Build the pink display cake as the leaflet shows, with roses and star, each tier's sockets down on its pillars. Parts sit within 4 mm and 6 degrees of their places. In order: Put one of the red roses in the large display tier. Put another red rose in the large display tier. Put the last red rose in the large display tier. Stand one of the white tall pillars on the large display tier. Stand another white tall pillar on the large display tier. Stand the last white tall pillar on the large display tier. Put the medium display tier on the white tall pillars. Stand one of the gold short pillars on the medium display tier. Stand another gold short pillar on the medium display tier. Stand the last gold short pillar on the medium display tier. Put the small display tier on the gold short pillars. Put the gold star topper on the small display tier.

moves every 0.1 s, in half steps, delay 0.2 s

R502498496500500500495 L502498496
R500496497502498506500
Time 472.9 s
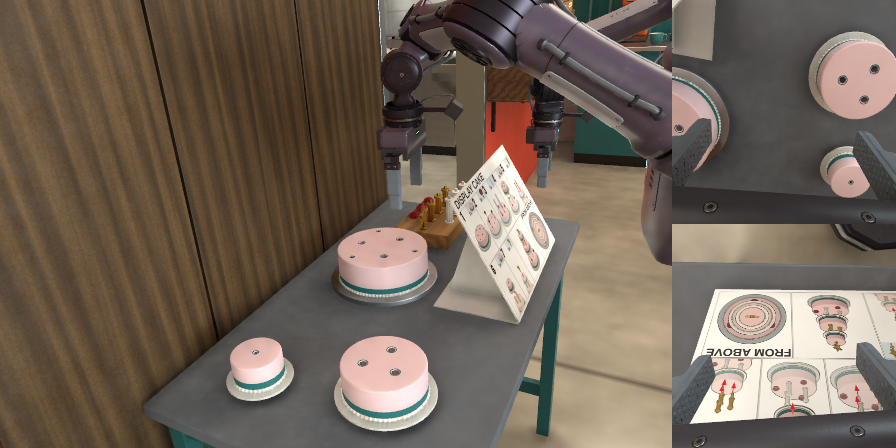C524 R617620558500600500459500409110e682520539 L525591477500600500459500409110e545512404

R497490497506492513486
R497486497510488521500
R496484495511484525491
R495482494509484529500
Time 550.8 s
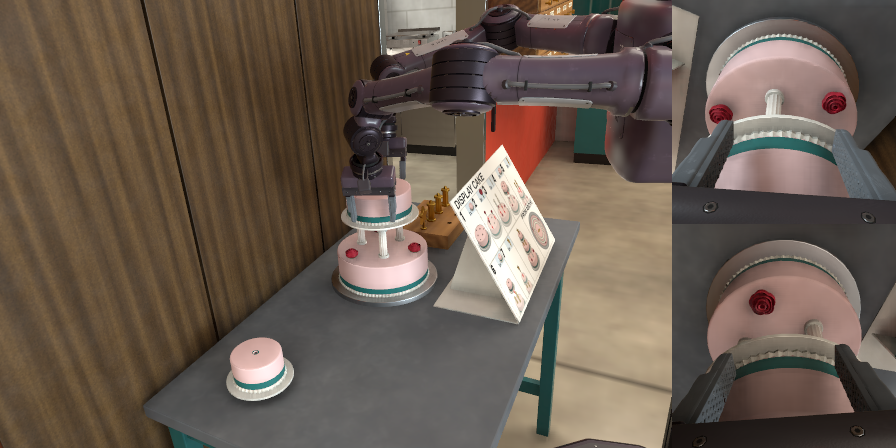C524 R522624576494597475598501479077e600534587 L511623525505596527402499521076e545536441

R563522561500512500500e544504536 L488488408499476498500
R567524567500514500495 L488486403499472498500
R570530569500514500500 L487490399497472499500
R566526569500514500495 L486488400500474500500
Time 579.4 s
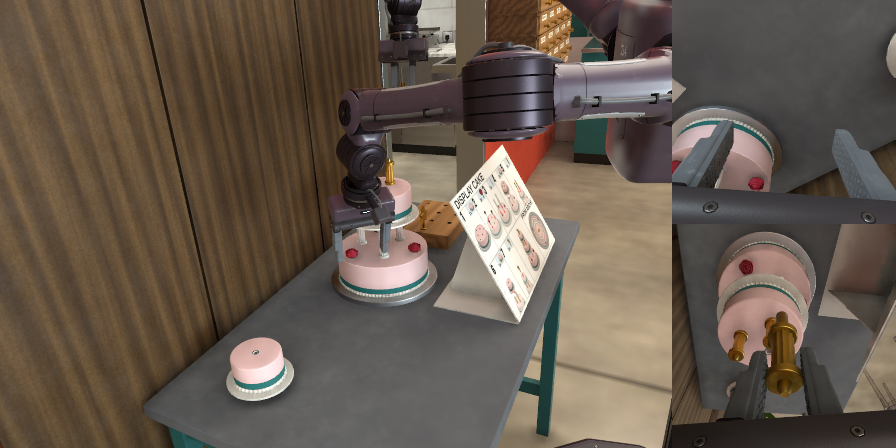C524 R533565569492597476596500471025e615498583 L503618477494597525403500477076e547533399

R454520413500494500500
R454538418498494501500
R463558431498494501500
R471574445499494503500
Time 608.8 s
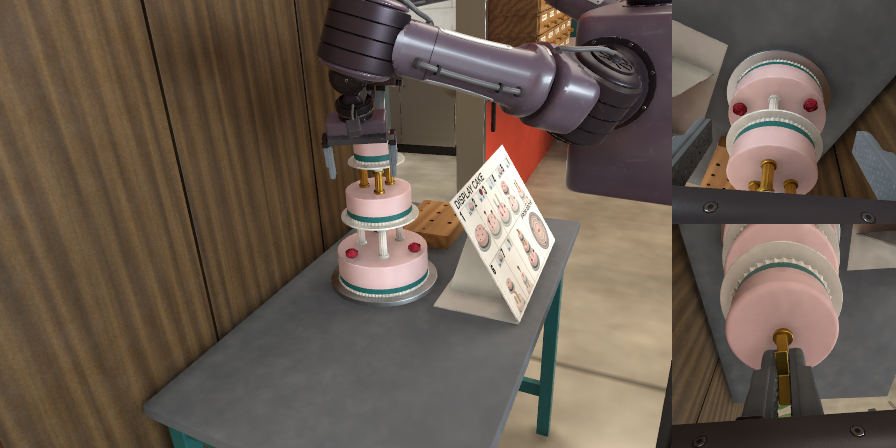C524 R516575551487597478588501453020e603504554 L507589504504597526401500516109e510515412

hold
hold
hold
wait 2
R504482501
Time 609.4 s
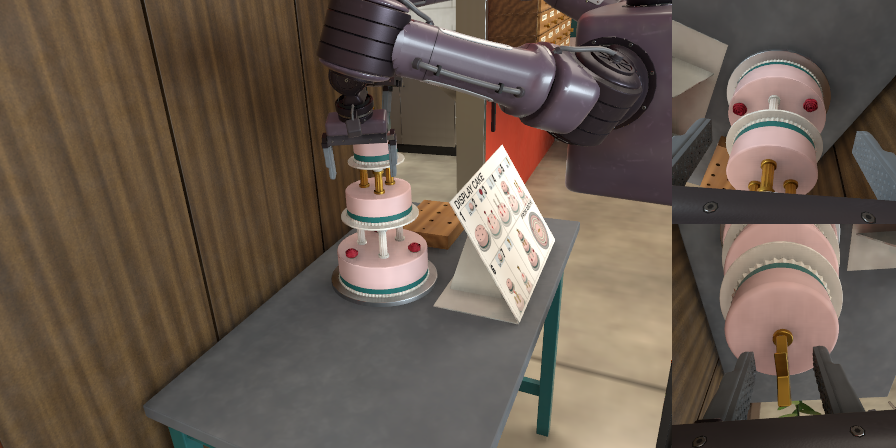C524 R516575551487597478588501453044e603504554 L507589504504597526401500516109e510515412

R504460501
R504444498
R509436497500502500513
R537442499500504500500
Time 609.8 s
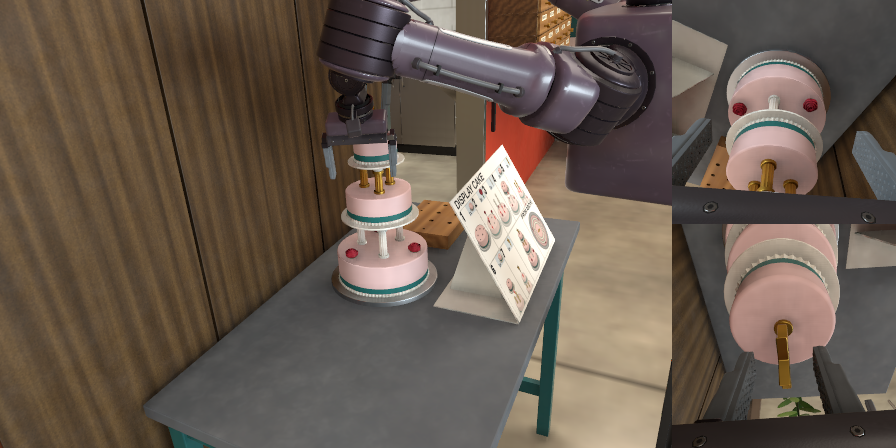C524 R516566551487597478588501453044e602500551 L507589504504597526401500516109e510515412

R568454501498508499525
R593478503498510499500e586472548
R605500502500510500538e601482555
R609520500500510500500e597504560
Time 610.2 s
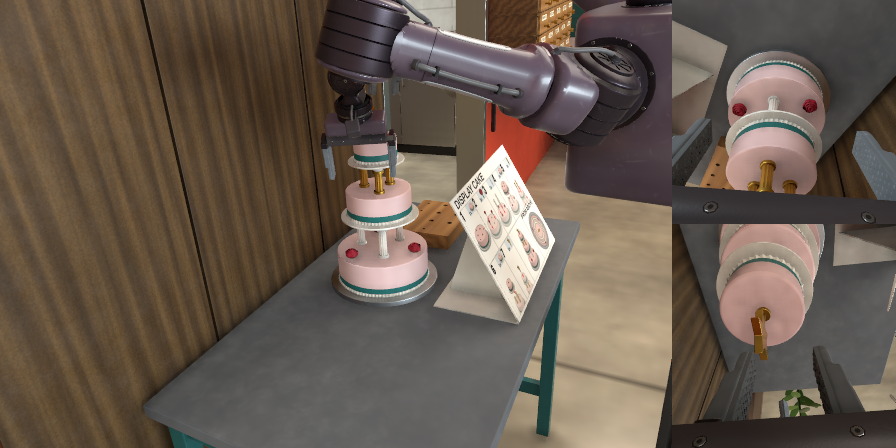C524 R531559551486597478585500447059e615494556 L507589504505597526401500516109e510515412

R602532500498508499528e589522557
R596544498498508499500e582530550
R592552498498508499516e581536541
R589554498498508499500e575538535
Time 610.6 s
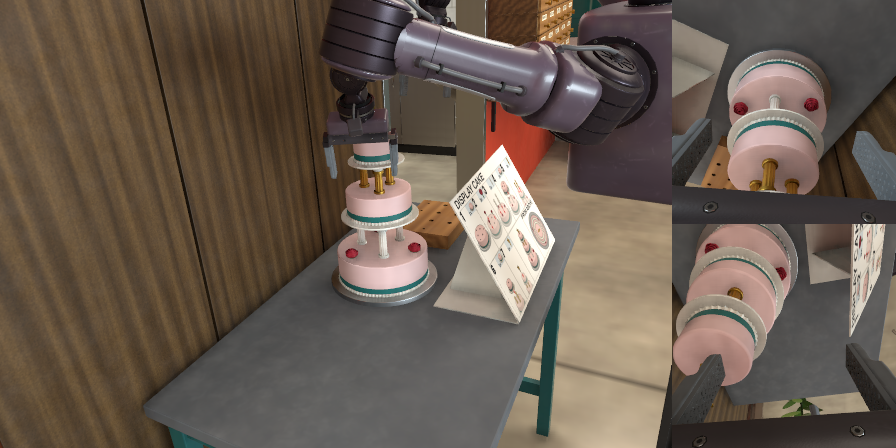C524 R553567551484597479581500441100e638497569 L507589505504597526401500516109e510515412

R583554499500508500500
R566544499500506500500
R547530499499504497500
R523516499
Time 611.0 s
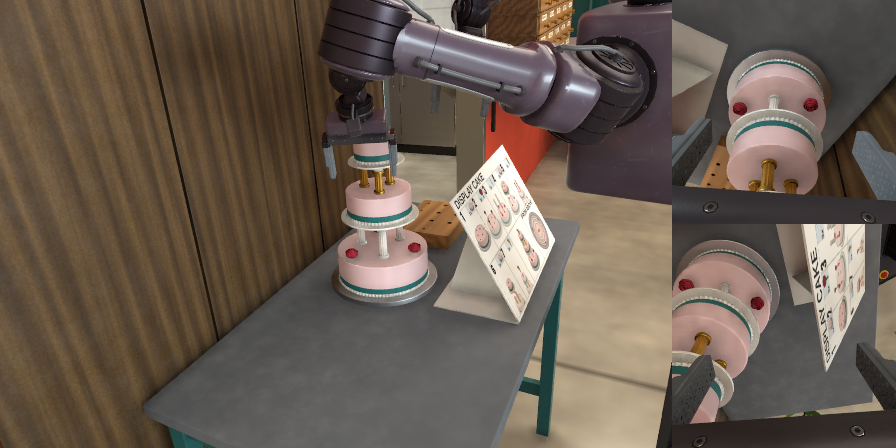C524 R568577552483596479578500437110e654505576 L507589505504597526401500516109e510515412

hold
R499500497500500500500
hold
hold
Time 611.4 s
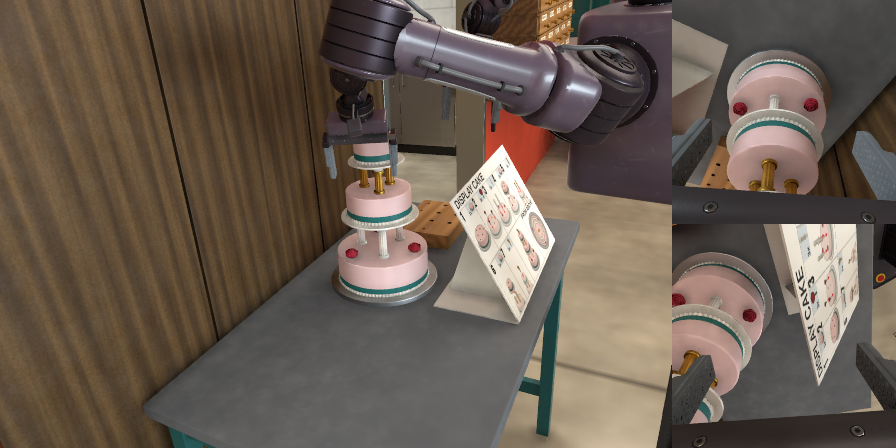C524 R570579552484597480577500437110e656507576 L507589505504597526401500516109e510515412

hold
hold
R501498498
hold
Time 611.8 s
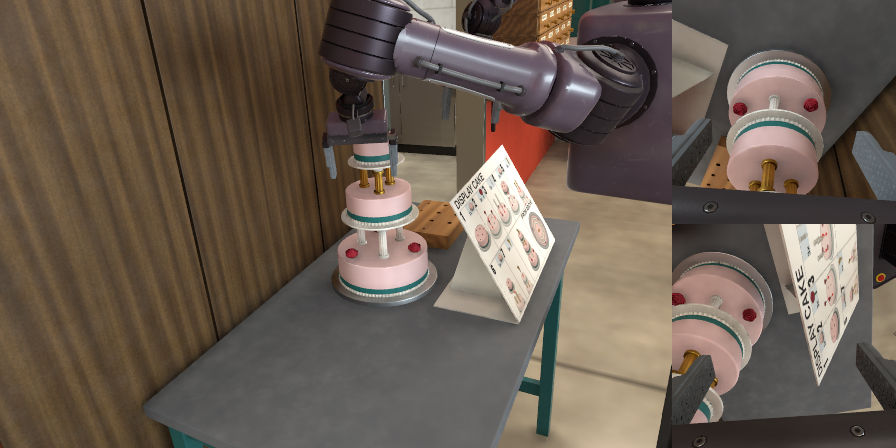C524 R570579552484596479577500437110e656507576 L507589505504597526401500516109e510515412

hold
hold
hold
hold
hold
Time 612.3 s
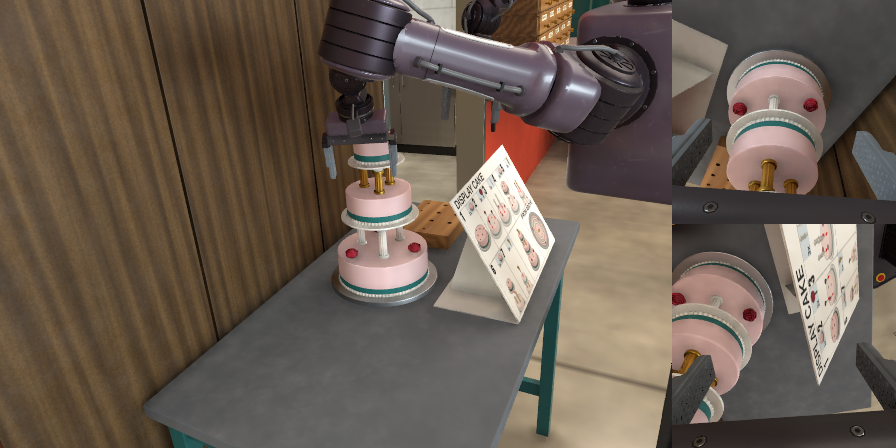C524 R570579552484597479577500437110e656507576 L507589505504597526401500516109e510515412

hold
hold
hold
hold
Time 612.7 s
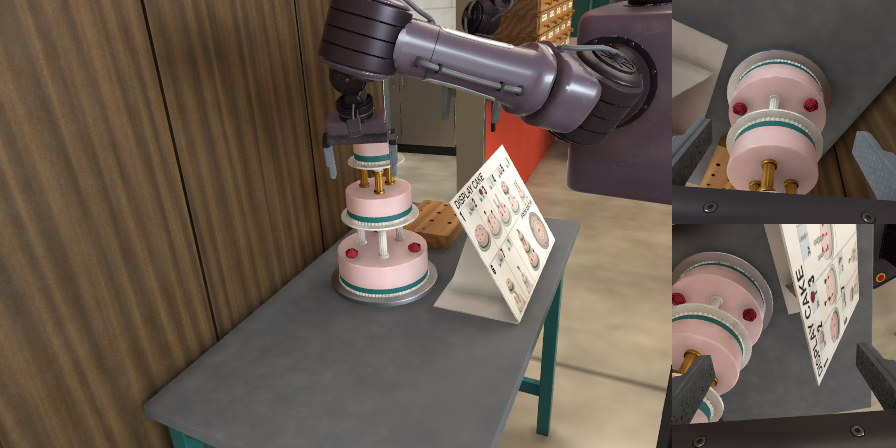C524 R570579552484597479577500437110e656507576 L507589505504597526401500516109e510515412

done
